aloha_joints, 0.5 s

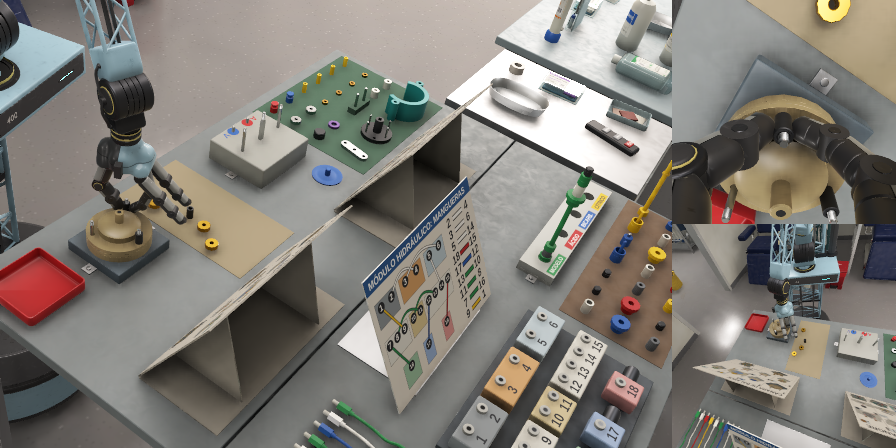R joints -3 19 -20 134 14 28 -43, 493 -117 83, 0 0 -100, 97 26 0, 11, tips 0 -19 176, 30 120 161, 0 15 178, -30 123 159. Torso joints 499. Base. Camera 1143 -1217 1239, -13 73 -67, 93 33 18
[-0.048, 0.332, -0.350, 2.345, 0.244, 0.493, -0.759, 0.07, 0.000, -0.019, 0.176, 0.030, 0.120, 0.161, 0.000, 0.015, 0.178, -0.030, 0.123, 0.159, 0.499, 0.000, 0.000, 0.000]

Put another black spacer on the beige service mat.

[-0.127, 0.245, -0.423, 2.326, 0.184, 0.596, -0.704, 0.00, 0.000, -0.002, 0.168, 0.030, 0.109, 0.169, 0.000, -0.010, 0.166, -0.030, 0.106, 0.170, 0.499, 0.000, 0.000, 0.000]
